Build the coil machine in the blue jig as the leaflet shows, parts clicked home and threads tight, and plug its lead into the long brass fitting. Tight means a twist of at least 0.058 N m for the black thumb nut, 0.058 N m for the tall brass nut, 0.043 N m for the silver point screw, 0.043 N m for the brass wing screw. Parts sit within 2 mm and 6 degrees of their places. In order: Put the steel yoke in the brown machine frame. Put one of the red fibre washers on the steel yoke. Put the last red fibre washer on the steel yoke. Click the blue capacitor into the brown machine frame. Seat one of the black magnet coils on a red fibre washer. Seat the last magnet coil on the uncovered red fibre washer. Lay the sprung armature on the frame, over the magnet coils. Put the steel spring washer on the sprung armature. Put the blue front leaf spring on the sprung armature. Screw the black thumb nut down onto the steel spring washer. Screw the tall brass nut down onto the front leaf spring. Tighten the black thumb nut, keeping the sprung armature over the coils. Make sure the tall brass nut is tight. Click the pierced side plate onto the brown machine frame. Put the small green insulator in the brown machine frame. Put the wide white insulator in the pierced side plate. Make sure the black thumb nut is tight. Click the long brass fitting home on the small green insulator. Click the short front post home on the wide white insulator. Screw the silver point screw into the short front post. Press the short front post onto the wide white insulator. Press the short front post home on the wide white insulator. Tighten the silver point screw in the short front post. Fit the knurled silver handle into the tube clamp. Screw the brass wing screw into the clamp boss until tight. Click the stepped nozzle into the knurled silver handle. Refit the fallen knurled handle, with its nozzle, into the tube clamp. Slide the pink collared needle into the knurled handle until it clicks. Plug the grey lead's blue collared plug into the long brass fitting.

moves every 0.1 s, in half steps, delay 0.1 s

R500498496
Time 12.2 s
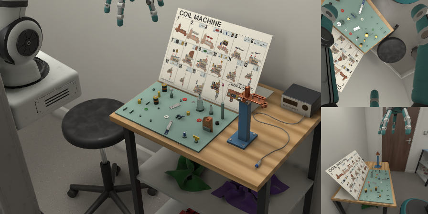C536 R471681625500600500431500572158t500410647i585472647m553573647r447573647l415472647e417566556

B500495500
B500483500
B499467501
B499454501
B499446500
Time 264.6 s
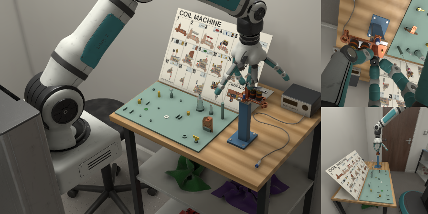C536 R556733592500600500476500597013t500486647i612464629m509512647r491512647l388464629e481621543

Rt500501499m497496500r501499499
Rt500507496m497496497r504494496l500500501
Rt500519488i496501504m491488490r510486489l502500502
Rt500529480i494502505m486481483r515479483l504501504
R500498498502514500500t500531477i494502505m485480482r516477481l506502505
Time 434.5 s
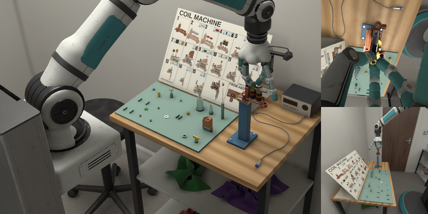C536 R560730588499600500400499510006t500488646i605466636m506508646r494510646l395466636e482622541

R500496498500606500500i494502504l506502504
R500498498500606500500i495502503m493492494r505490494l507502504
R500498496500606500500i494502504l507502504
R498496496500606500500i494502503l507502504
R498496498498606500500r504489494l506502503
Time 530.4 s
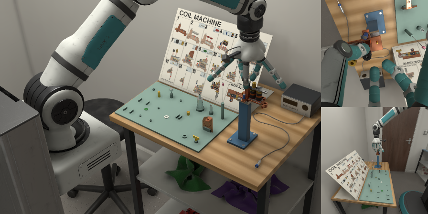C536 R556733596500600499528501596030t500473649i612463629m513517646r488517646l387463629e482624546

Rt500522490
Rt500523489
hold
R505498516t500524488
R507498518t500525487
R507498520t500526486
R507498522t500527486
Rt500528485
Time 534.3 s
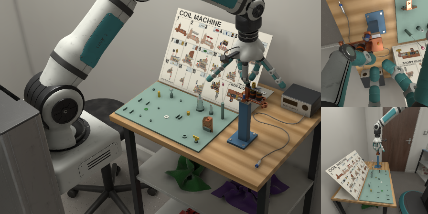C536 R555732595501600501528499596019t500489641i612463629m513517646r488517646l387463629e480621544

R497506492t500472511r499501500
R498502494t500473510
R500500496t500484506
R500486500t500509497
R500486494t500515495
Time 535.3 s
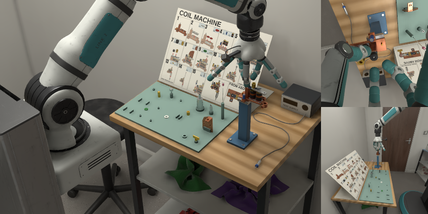C536 R556730592500600501528499596028t500478647i612463629m513518647r487518646l387463629e479620542

R500508498500470500500
R500510498500464500500
R500508498500462500500
R498504496500464500500
R498500496500468500500
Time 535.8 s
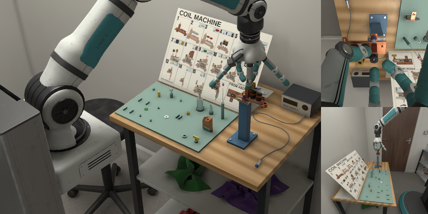C536 R556732592500600500500500600028t500478647i612463629m513518647r487518646l387463629e480621543

R498498498500472500500
R500498498500476500500
R500498498500486500500
hold
hold
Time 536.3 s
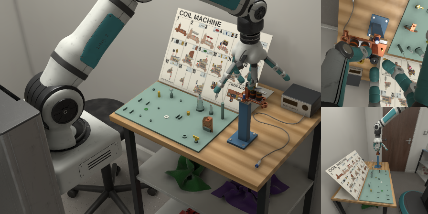C536 R556732592500600500480500598028t500478647i612463629m513518647r487518646l387463629e481621543

R498498498500490500500
R498498498500482500500
hold
R500498498t500500499
hold
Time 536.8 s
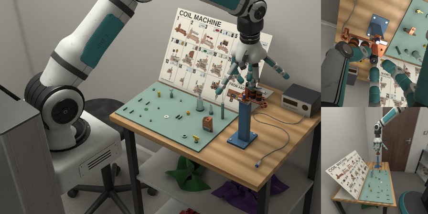C536 R556732592500600500472500596028t500478647i612463629m513518647r487518646l387463629e480621543

hold
R500498498502542500500
R498498498500580498500t500500501
R498500500500580500500
R496502504500558500500
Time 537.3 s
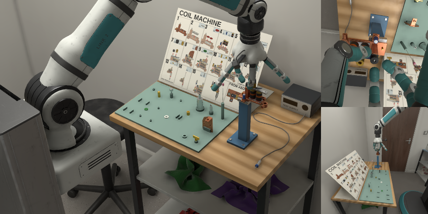C536 R556732592500600500501500600028t500478646i612463629m513518647r487518646l387463629e480621543

R498502504500532500500
R498500506
R500500504
R500500502
hold
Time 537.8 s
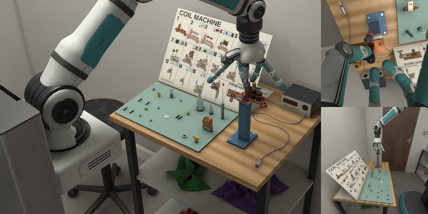C536 R556733594500600500528500596028t500478647i612463629m513518647r487518646l387463629e481622544

hold
R500498502
R500498506
R501498508t500500499
R503498508
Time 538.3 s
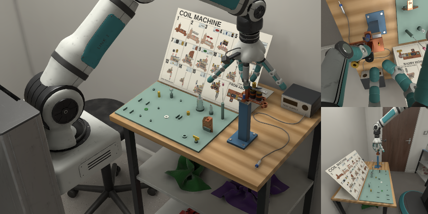C536 R556733595500600500528500596029t500476648i612463629m513518647r487518646l387463629e481622544

R503498508t500503498
R503498508t500505498
Rt500507497
Rt500509497
Rt500510496
Rt500511496
R500498504t500512496
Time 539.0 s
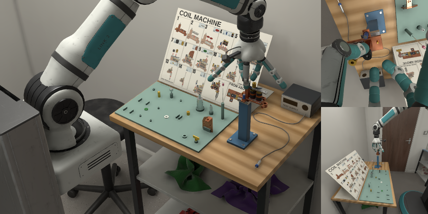C536 R556733596500600500528500596032t500472648i612463629m513518647r487518646l387463629e481623545

R501498508t500513495
R503498510t500514495
R503498512t500515494
R503498514t500517493
R505498514t500518492
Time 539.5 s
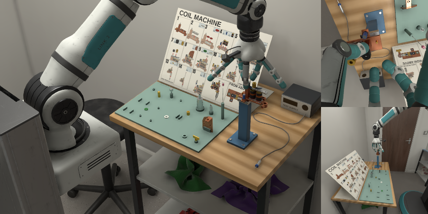C536 R556733596499600499528501596032t500472649i612463629m513518647r487518646l387463629e482624546

Rt500520492
Rt500521491
R507498510t500522490
Rt500522490
Rt500523489
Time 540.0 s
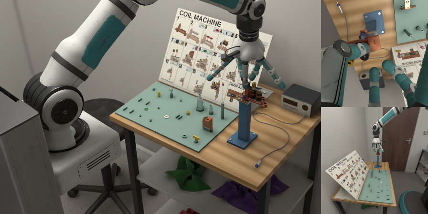C536 R555733597499600499529501596031t500473649i612463629m513518647r487518646l387463629e482624546

R511496513t500523489
R513496513t500522488
R517494511t500520489
R519496513t500521488
hold
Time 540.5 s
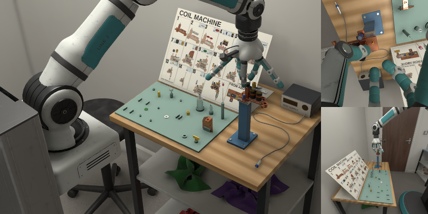C536 R555733598499600499529502596029t500476648i612463629m513518647r487518646l387463629e482625547

hold
R517496509t500523487
R515496509
R510496507
R508496505t500523486
R506496506
R502496506t500522487
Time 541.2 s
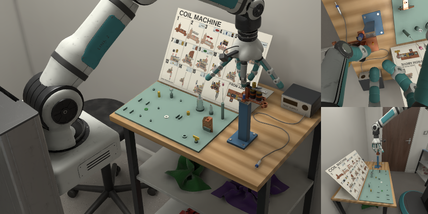C536 R555734597499600499529501596028t500478646i612463629m513518647r487518646l387463629e481624546

R500494506
R498494506
R496494506
R494496500t500502499
R492496495t500485509
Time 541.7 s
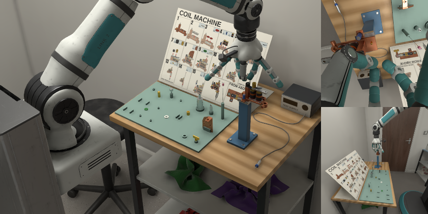C536 R554734598500600500528500596014t500498635i612463629m513518647r487518646l387463629e480622546

Rt500481511
R496498496
hold
Rt500497501
R498498496
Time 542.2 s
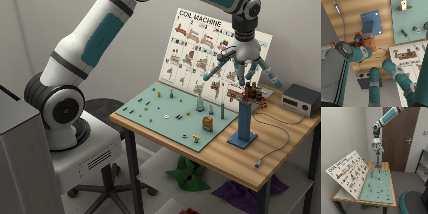C536 R553733598500600500528500596027t500479646i612463629m513518647r487518646l387463629e480622546

R498492496
R498486494
R500484494
R501484492
R507486484
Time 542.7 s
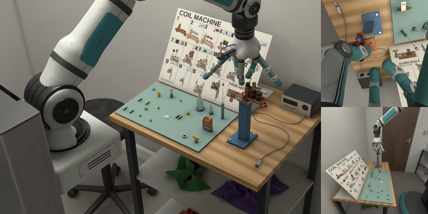C536 R553731597500600500528500596028t500478646i612463629m513518647r487518646l387463629e479621545

R511490477
R512496475
R511500479
R507500488
R502500494
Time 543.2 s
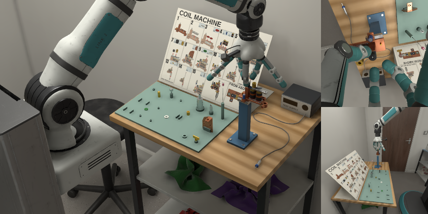C536 R556730592500600500528500596028t500478646i612463629m513518647r487518646l387463629e480620543

hold
R498498498
R498498498500498500500
R500502498500486500500
R500508498500470500500
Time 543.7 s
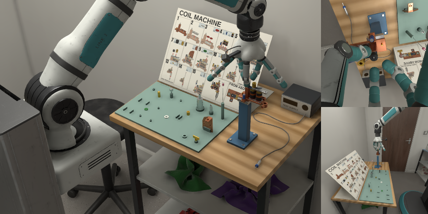C536 R556730592500600500524500597028t500478646i612463629m513518647r487518646l387463629e480620543

R500510498500464500500
R498508498500462500500
R498504498502462500500
R498500498502464500500
R500498496500466500500
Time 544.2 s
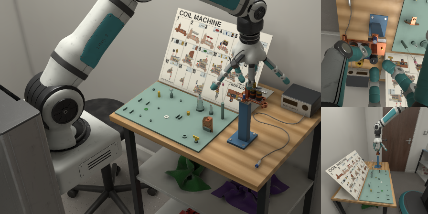C536 R556732592500600501490499599028t500478646i612463629m513518647r487518646l387463629e480621543

R500498496500468500500
R500498498500480500500
hold
hold
R498498498500494500500
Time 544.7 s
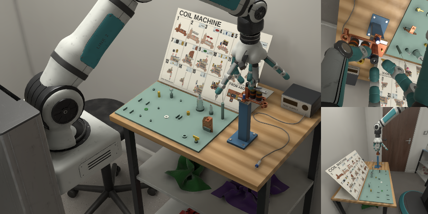C536 R556732592500600501474499597028t500478646i612463629m513518647r487518646l387463629e481621543

R498498498500488500500
R498498498500490500500
hold
R500498498
hold
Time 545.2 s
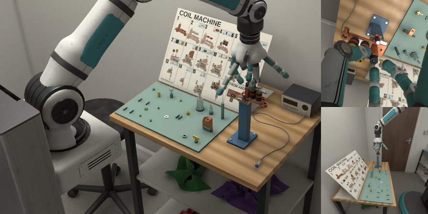C536 R556732592500600500469500595028t500478646i612463629m513518647r487518646l387463629e480621543

hold
hold
R500498498500544498500t500503500m499498500r502497500
R498498498500586498500t500503499m498497499r502497499l501500501
R498498498500602500500t500512494i497501502m493490495r507490495l504501504
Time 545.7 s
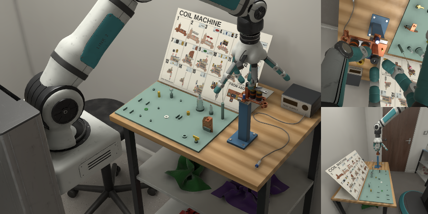C536 R556732592501600500499500600024t500480646i612463629m512516646r488516646l387463629e480621543

R498498498500604500500t500521488i495502505m488483489r512484489l506502505
R500498498500606500500t500498502i501500499m501501501r499502501l499500499
R498498498502598500500t500495503i500501500m502503502r498503502l499500499
R498502498502560500500t500488507i503499497m505509505r495508505l496499496
R500504498500522500500t500492504
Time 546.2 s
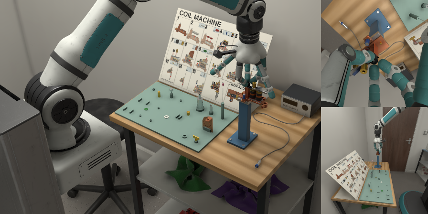C536 R556732592501600500574499568015t500484645i608465633m509512645r491512645l389464631e480621543

Rt500496502i502499498m502503502
Rt500500501i504499496
Rt500501500
Ri504499496
Rt500503499i503499497m499499500r501499500
Rt500506499m497496500r503497500
hold
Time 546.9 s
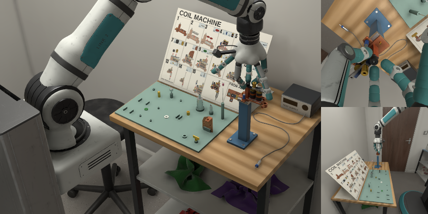C536 R556733592501600500575500567022t500481647i610465632m511515647r489515646l387464629e480621543

Rt500505500m497496500r503496500
Rt500504500m497496500r503496500
Rt500499500m497496500r503496500
Rm496495500r500500499
Rt500505498i502499498m497497498r502497498l500500501
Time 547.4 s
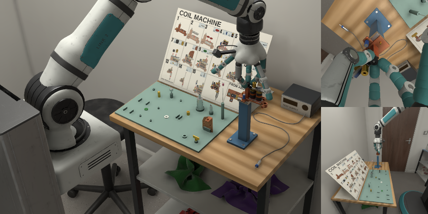C536 R556733592501600500575499567011t500486647i610464632m508510648r492511647l387464629e480621543

Rt500513494i500499500m495493494r505493495l503501503
Rt500518491i496501503m492490491r508489493l506502505
R500498496500494500500t500513493i494502505m494491493r507491494l506502505
R500498496500466500500i493502505l506502505
R500498498500434500500i494502505r506490494l506502505
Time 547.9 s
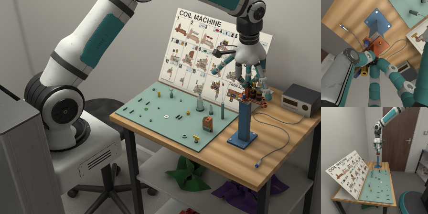C536 R556733592500600500571500570008t500488647i606465635m507509647r493511646l393465633e480621543

R500498498500418500500t500512492i494502504m493490493l506502505
R500498498500416500500t500514491i494502504m492489492r507488492l506502504
R500498498502416500500t500516490m491488491r508487492l506502504
R500498498502420500500t500517490i495502503r508487491l507502504
R500498498500450500500i495502503l507502504
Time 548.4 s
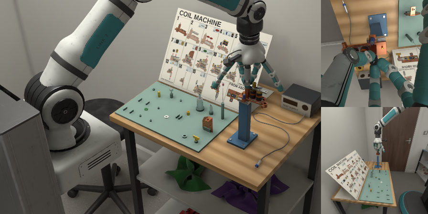C536 R556733592500600501505499600008t500488646i598468641m507509646r493510646l401468640e480621543

Rl507502504
R500498498500498500500
Ri498501501l504501502
hold
Rt500513492m493491493r505490493
Rt500504498i501500500m498497498r502496498l499500500
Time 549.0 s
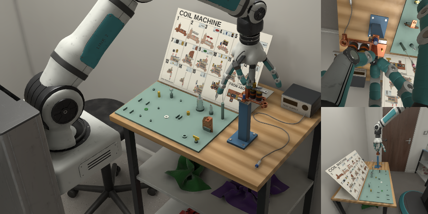C536 R556733592500600501490499600009t500487647i593470644m507510647r493511646l409470645e481621543

Rt500499500m501500500r499500500
Rr499500500
Rm500501500r499501500
Rt500500499
Rt500497499m501503499r498502499
Rt500494499i506498496m504506499r497504500l493498496
Rt500494500i512496491m503505500l486495491
Rt500497501i513495491r498502501l485495489
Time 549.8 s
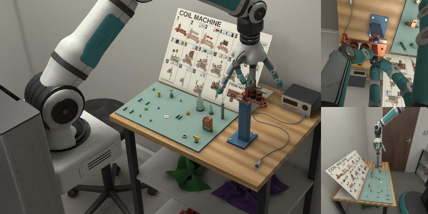C536 R556733592500600501490499600021t500481646i598468641m510514646r490515646l403468641e481621543

R498498498500506500500i511496492m501501501l487496490
R500498498500534500500t500501500i509497493l491497492
R500498498500566500500l494498495
R498498498500582500500i504499497l496499497
R498498498500584500500
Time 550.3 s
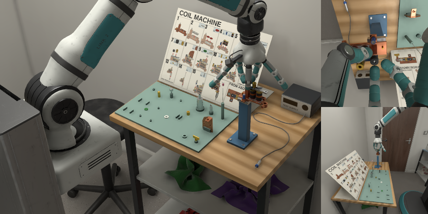C536 R556733592500600500530500595022t500481646i611464631m511516647r489516647l388464630e481621543

R498498498500584500500
R500498498500578500500
R500498498500550500500
hold
hold
